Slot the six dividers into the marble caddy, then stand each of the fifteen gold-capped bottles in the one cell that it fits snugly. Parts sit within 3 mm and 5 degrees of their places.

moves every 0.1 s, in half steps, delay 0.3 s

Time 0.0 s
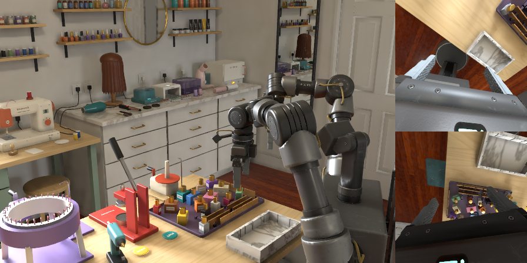C517 R576640679500600500467500406110e631576648 L532636572500600500533500594110e554568503

hold
R500498500 L500498500
R500492500e500494500 L500494500e500494500
R500486500e500486500 L500486500e500486500
R501478498e502478501 L500478497e498476499
R501472498e502472501 L500472497e498470499
R500464500e500464500 L500464500e498464499
R500458500e498458499 L500458500e500458500
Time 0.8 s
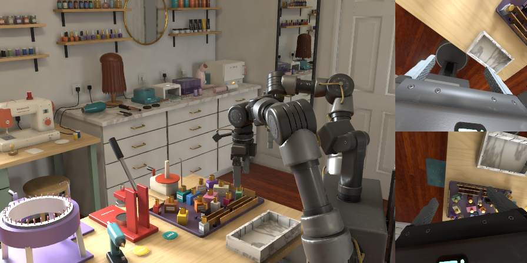C517 R576639679500600500467500406110e630575648 L532635572500600500533500594110e555567503

R500452500e497454497 L500454500e502456501
R498446499e497452495 L500448500e504454501
R500446497e497452495 L501446498e504454501
R501450498e498452496 L501448498e503454500
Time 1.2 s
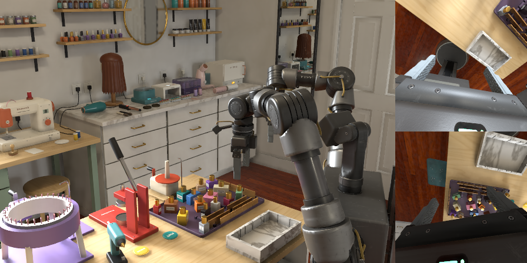C517 R576632679500600500467500406110e630568647 L532627572500600500533500594110e555560503

R500456500e500456500 L500456500e500456500
R500458500e502458501 L499458502e500456500
R500456500e500456500 L500456500e500456500
R500456500e500456500 L500456500e500456500
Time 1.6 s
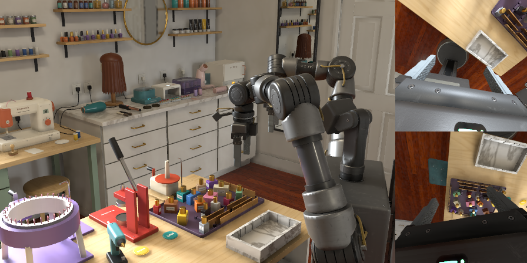C517 R576621679500600500466500406110e630558646 L532617572500600500533500594110e555550503

R500454500e498454499 L501454498e501454498
R498456499e502456501 L500456497e500456500
R500454500e500456500 L500454500e500456500
R500458500e502458501 L500458500e500458500
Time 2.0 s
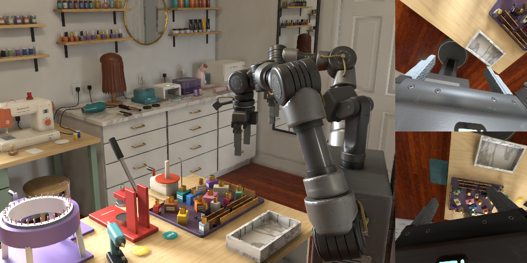C517 R576612679500600500467500406110e630549646 L532608572500600500533500594110e555541503

R500458500e502458501 L500458500e500458500
R501458498e502458501 L500458500e498456499
R501454498e500456500 L500454500e500456500
R498454499e500456500 L498456499e500456500
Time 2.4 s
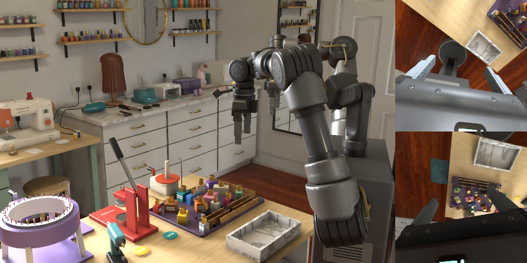C517 R576603679500600500466500406110e630540646 L532599572500600500533500594110e556532503

R498456499e500456500 L500456500e500456500
R500456500e498454499 L500456500e500456500
R500454500e500454500 L500454500e500456500
R500456500e502456501 L501456498e498456499
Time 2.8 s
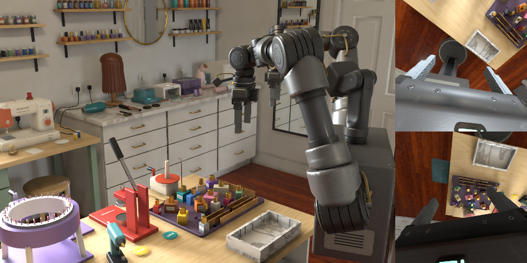C517 R576594679500600500467500406110e630531646 L532590572500600500533500594110e556523503

R501456498e500456500 L501456498e500456500
R501456498e500456500 L498456499e500456500
R500456500e502456501 L498456499e500456500
R500456500e500456500 L500456500e500456500
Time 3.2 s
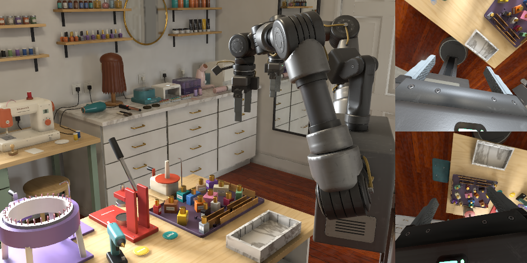C517 R576585679500600500467500406110e630522646 L532581572500600500533500594110e555514503

R500454500e498456499 L500454500e500456500
R500456500e500458500 L500458500e500456500
R498458499e502458501 L501458498e498456499
R498458499e502458501 L501458498e498456499
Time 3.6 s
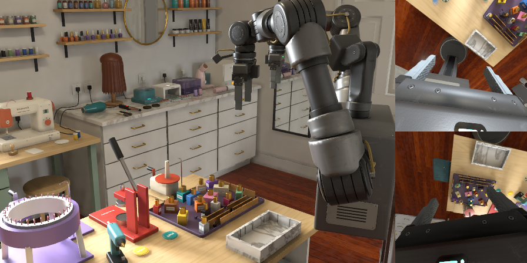C517 R576576679500600500467500406110e630513646 L532572572500600500533500594110e555505503

R501454498e500456500 L500454500e500456500
R501454498e498456499 L500454500e502456501
R500458500e500456500 L500458500e500456500
R500456500e500456500 L501456498e498456499
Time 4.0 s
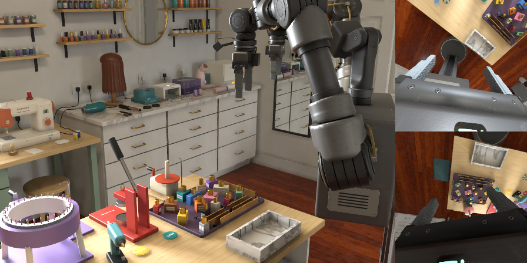C517 R576567679500600500466500406110e630504647 L532563572500600500533500594110e555496503

R500456500e500456500 L498456499e498456499
R498456499e500456500 L498456499e500456500
R498456499e500456500 L498456499e500456500
R501460498e503458503 L501460498e497458500
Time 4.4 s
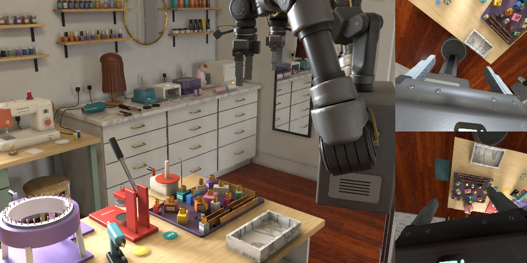C517 R576558679500600500467500406110e630495646 L532554572500600500533500594110e555487503

R501464498e505462507 L500464500e496458499
R500472500e505468509 L500472500e493462499
R500480500e502476504 L500480500e496474499
R500486500e500486500 L500488500e498486499
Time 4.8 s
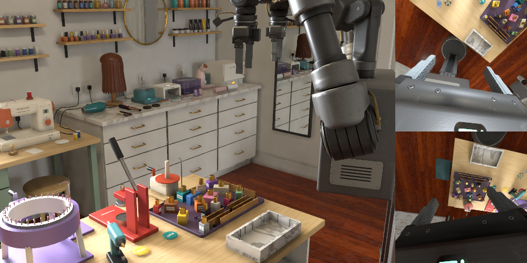C517 R576549679500600500466500406110e630486647 L532545572500600500533500594110e555478503

L500494500
hold
hold
hold
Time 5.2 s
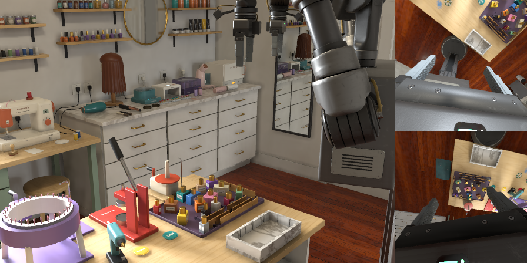C517 R576545679500600500467500406110e631481648 L532541572500600500533500594110e554473503

B500500502
B501500508
B502500517
B503500526
R494498498 L495500496 B504500535
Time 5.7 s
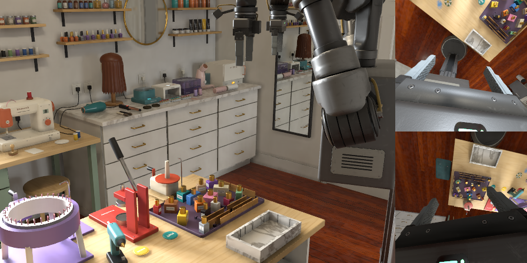C517 R575544679500600500467500406110e630481648 L532540572500600500533500594110e555472503

B504500543
L497500495 B505500550
R498500496 B506500557
B507500564
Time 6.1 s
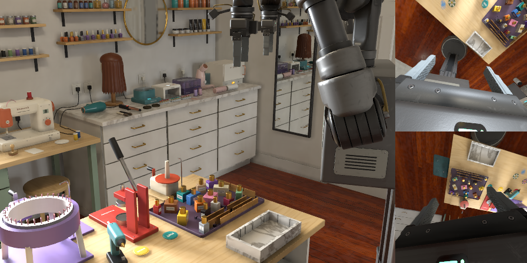C517 R564544676500600500474500404110e620481649 L528540567500600500526500596110e555472499

B507500569
R497498497 B508501574
L498500496 B509501577
B509501578
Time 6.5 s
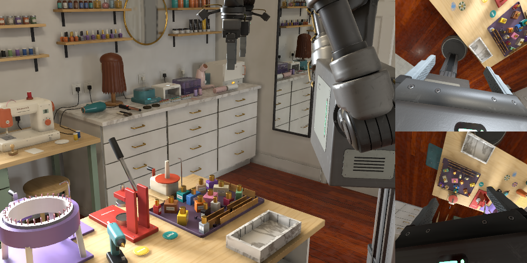C517 R537545665500600500490500401110e597481648 L520540551500600500510500600110e558472489

B509501580
B509501583
B509501583
B508501580
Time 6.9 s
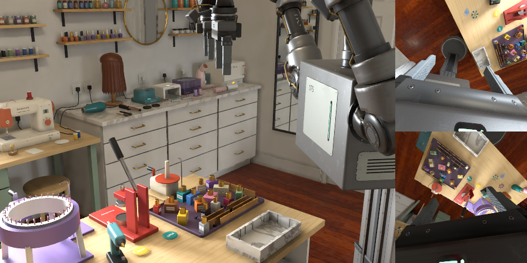C517 R503544644500600500513500401110e566481641 L513540529500600500487500599110e565472477

B508501578
B508501575
B508501572
B507501566
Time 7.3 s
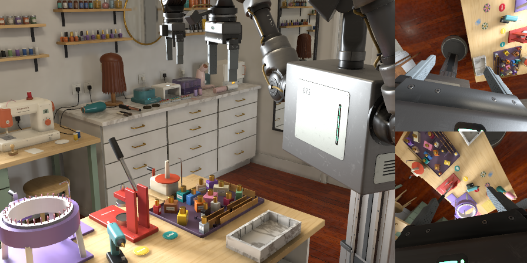C517 R474544613500600500537500407110e536481626 L512540504500600500463500593110e575472467

B507501561
B506500554
R503500503 B505500546
L500498503 B504500539
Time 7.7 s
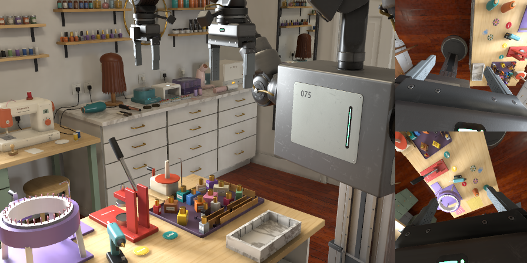C517 R455544580500600500556500417110e513481607 L516540483500600500444500583110e585472460

B503500531
R501498506 B502500523
L502500504 B501500514
L500500503 B500500506
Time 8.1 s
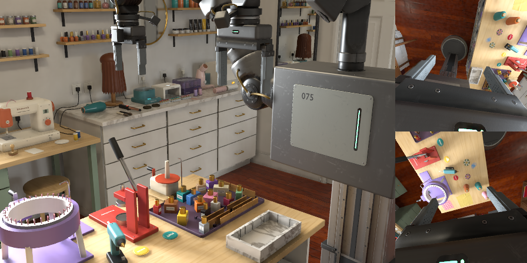C517 R447544557500600500568500426110e500481592 L521540469500600500432500574110e593472457

R502500504 B492500502
B480500503
B467500506
L513494513 B455500509
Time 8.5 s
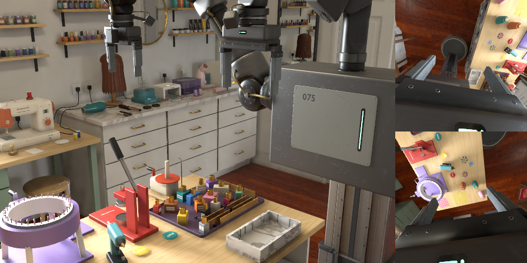C517 R445544550500600500571500430110e497481586 L523540465500600500429500570110e596472456

B446500510
R512494507 B441500511
B437499512
B438499512
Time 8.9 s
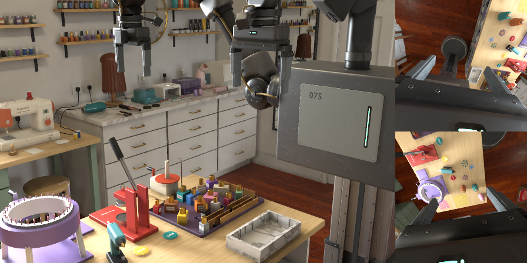C517 R453545557501600500572500430110e505481595 L532541473501600500428500569110e606472466

B443499510
B450500507
B459500506
B470500505
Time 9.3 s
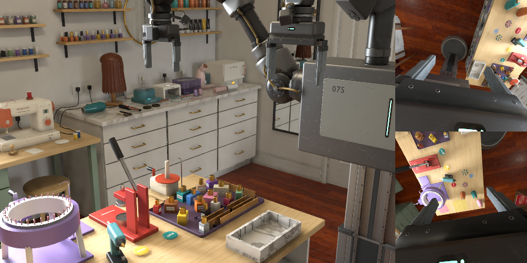C517 R472544572500600500574500433110e521481610 L554540491500600500426500567110e626472485

B484500504
B496500497
B501500485
B501500470
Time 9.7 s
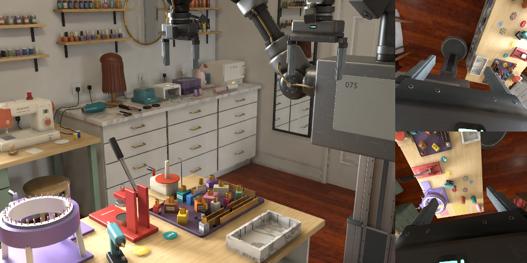C517 R484544583500600500576500435110e532481622 L568540504500600500424500565110e639472498

R499502504 B500500455
R505498517 L503496515 B500500444
B500500436
R504498508 B500500430
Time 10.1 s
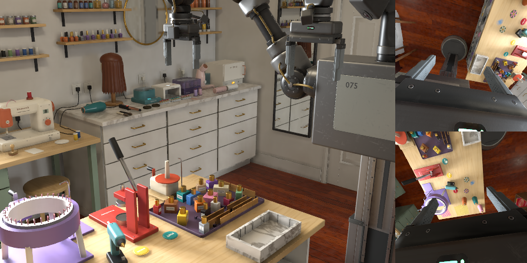C517 R484545587500600501573500432110e535481626 L564541504500600501427500568110e638472499

B500500427
R499500492 B500500428
B500500434
B500500440
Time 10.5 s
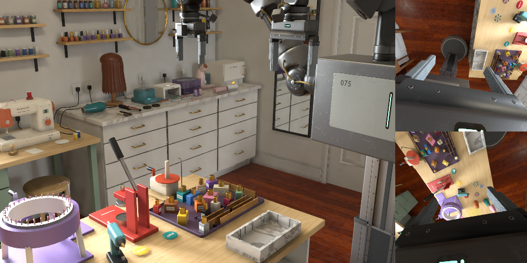C517 R492544619500600500559500419110e548481645 L556540523500600500441500581110e625472501

B500500450
B500500463
R498498496 L501500496 B500500479
B500500492
